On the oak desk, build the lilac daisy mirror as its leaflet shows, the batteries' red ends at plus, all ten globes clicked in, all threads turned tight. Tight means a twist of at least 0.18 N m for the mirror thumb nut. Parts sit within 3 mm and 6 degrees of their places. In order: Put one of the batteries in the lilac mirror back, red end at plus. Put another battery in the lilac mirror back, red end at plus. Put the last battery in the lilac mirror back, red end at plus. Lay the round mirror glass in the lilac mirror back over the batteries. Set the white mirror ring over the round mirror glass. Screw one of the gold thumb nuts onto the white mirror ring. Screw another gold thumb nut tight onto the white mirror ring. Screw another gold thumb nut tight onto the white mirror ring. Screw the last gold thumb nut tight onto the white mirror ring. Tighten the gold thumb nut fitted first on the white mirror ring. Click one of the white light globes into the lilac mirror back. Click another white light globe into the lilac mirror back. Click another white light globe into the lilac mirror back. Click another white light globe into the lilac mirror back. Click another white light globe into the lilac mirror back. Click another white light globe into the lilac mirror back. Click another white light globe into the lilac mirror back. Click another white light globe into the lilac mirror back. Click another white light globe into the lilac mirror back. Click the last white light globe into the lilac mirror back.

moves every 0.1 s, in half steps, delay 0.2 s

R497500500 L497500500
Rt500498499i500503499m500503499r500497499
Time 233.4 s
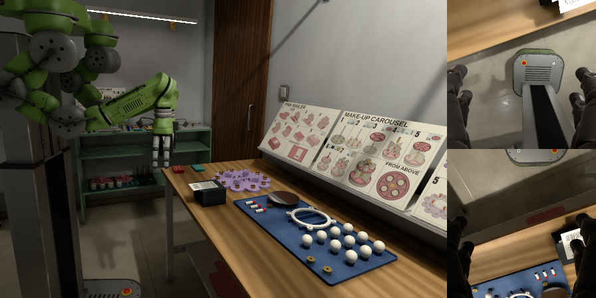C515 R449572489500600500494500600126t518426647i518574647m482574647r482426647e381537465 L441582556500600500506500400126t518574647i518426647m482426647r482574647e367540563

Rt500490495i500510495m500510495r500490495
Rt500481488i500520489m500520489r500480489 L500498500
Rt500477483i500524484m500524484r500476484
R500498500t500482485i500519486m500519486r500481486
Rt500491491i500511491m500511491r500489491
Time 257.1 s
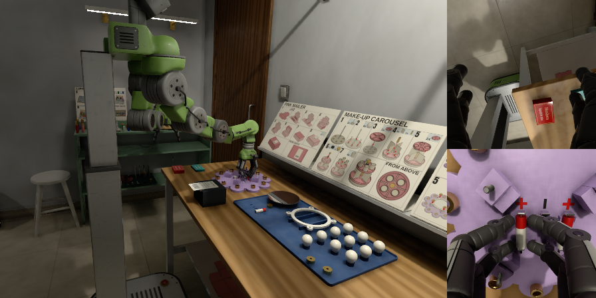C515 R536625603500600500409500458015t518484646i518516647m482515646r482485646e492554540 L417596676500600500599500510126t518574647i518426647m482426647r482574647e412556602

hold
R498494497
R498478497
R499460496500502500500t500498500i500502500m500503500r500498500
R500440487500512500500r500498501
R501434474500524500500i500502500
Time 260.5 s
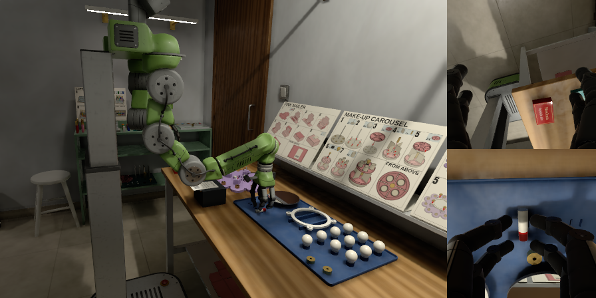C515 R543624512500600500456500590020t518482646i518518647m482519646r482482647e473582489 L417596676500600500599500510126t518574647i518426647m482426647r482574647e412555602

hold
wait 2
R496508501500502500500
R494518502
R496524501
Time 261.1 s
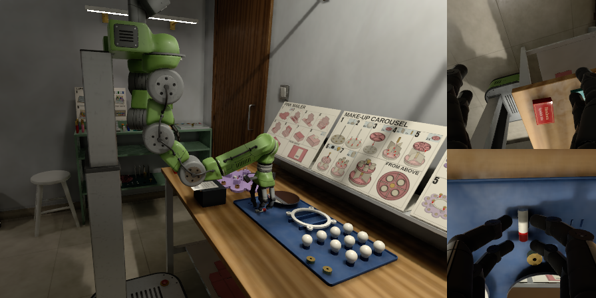C515 R543624512500600500456500590020t518482646i518518647m482519646r482482647e473582489 L417596676500600500599500510126t518574647i518426647m482426647r482574647e412555602

R497524500t500503500i500497500m500498500r500503500
R499514498t500505500i500495500m500496500r500506500
R499504498i500495500
Rt500505500i500495500m500496500r500506500
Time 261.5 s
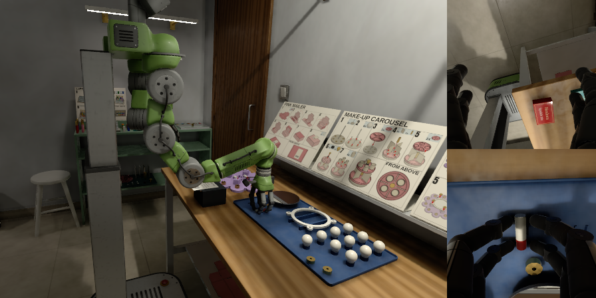C515 R543629513500600500457500590018t518483646i518517647m482518646r482483647e472584489 L417596676500600500599500510126t518574647i518426647m482426647r482574647e412555602

Rt500505500i500495500m500496500r500506500
Rt500499500i500499500m500496500r500501500
Rt500503498i500494497m500496498r500505497
Rt500507497i500489495m500491496r500510495
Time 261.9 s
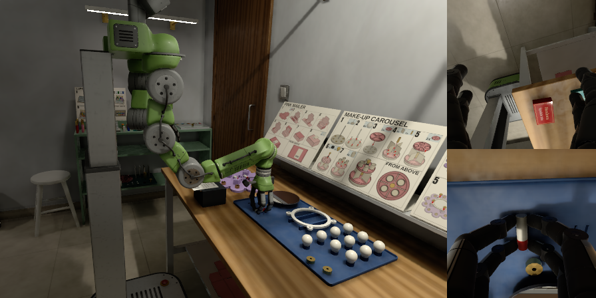C515 R543629513500600500457500590011t518487647i518514648m482515647r482488648e471584489 L417596676500600500599500510126t518574647i518426647m482426647r482574647e412555602

R499498498t500511496i500486494m500488495r500515494
R500482497t500510496m500488495r500514494
R499462498500498500500
R498436507500484500500
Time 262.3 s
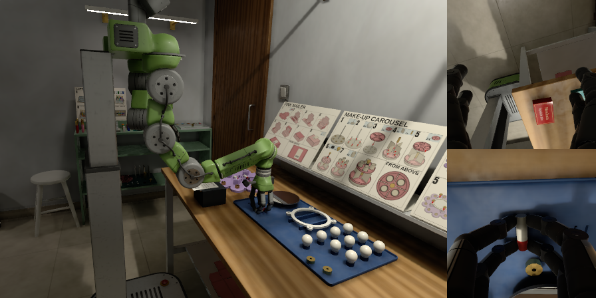C515 R543629513500600500457500590009t518488646i518513646m482514646r482489646e471584489 L417596676500600500599500510126t518574647i518426647m482426647r482574647e412555602

R495418524500466500500
R491420552500452500500
R488436577500444500500
R485460596500444500500
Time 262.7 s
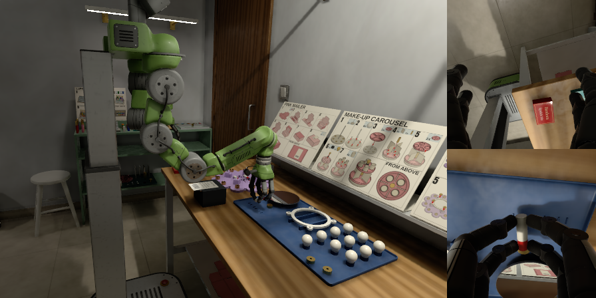C515 R542615516501600500443500582009t518488646i518513646m482514646r482489646e473579490 L417596676500600500599500510126t518574647i518426647m482426647r482574647e412555602

R486476604501448502500
R482490606501450502500
R482496606501452502500
R482498606502454499500
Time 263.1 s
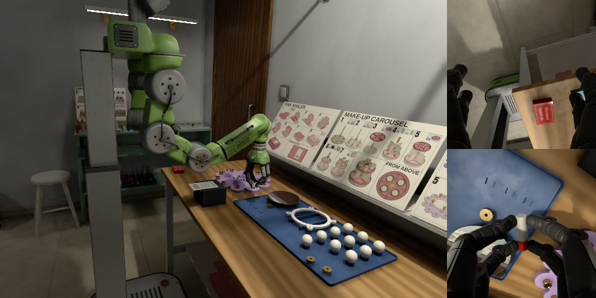C515 R539608536500600499416500555009t518488646i518513646m482514646r482489646e477572497 L417596676500600500599500510126t518574647i518426647m482426647r482574647e412555602

R482498606502454499500
R482498606503454500500
R482498606503454500500
R484498605503454500500
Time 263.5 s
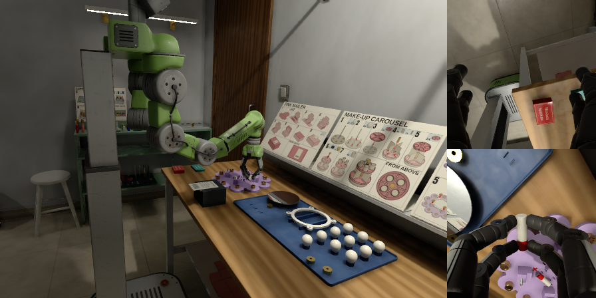C515 R536608558500600499403500524009t518488646i518513646m482514646r482489646e481569508 L417596676500600500599500510126t518574647i518426647m482426647r482574647e412555602

R483500603503454498500
R484504602503456498500m500487495r500512495
R484508598504456499500
R486518591503460500500
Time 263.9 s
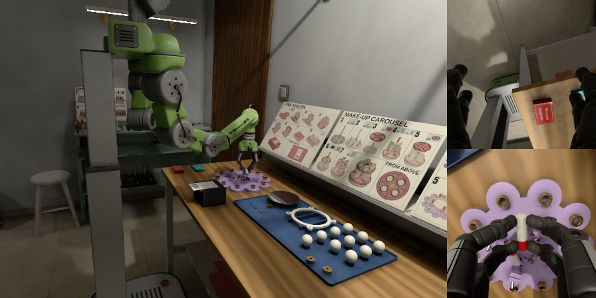C515 R532608580500600499400500491009t518488646i518513646m482514646r482489646e484565521 L417596676500600500599500510126t518574647i518426647m482426647r482574647e412555602

R488530577503466500500
R493536550503478498500
R496534525503488498500
R498522507
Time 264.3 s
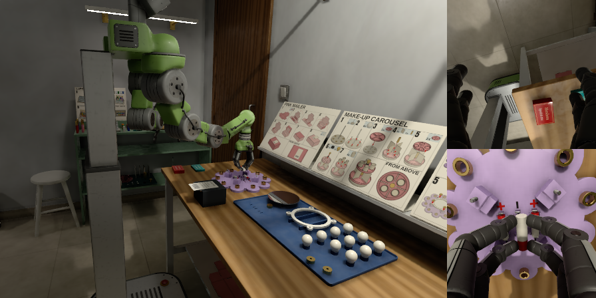C515 R529613598499600498406499465009t518488646i518513646m482514646r482489646e487558534 L417596676500600500599500510126t518574647i518426647m482426647r482574647e412555602

R500510500
hold
hold
R500500497503500500500
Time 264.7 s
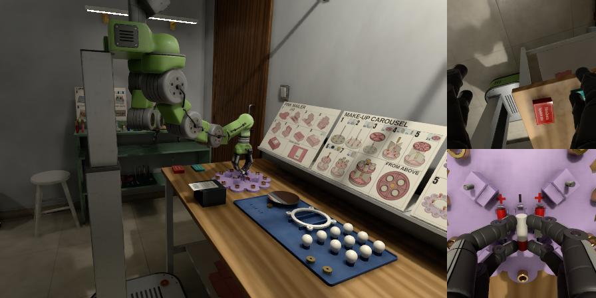C515 R529618601500600499408500462009t518488646i518513646m482514646r482489646e487558536 L417596676500600500599500510126t518574647i518426647m482426647r482574647e412555601

hold
hold
R499506498500502500500
R497518500
